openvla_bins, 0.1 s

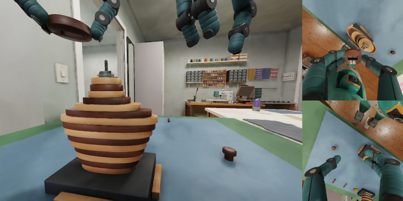R 90 -84 131, -1 100 9, -89 3 -45, 58, tips 0 -38 145, 12 37 146, -12 37 147. L -108 -106 136, -1 100 8, 87 -3 50, 39, tips 0 30 145, 12 -26 146, -12 -27 146. Base. Head 0 5. Camera 1033, 0 -100 -9

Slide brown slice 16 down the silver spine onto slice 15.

128 128 128 128 128 128 117 128 128 128 128 128 128 128 128 128 128 128 128 128 128 128 50 128 128 128 128 128 128 128 128 128 127 139 119 128 128
